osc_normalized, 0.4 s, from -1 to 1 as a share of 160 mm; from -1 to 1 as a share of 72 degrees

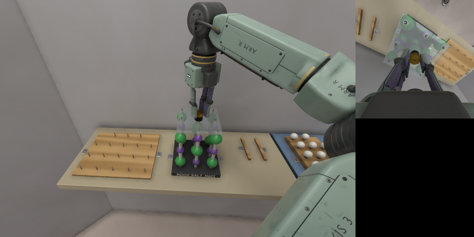R 683 -18 221, 0 0 -100, -53 85 0, 24. Camera 244 8 501, 81 8 -58, 9 -100 0

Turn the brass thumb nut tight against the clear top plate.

[0.000, 0.000, 0.000, 0.000, 0.000, -0.664, 1.00]
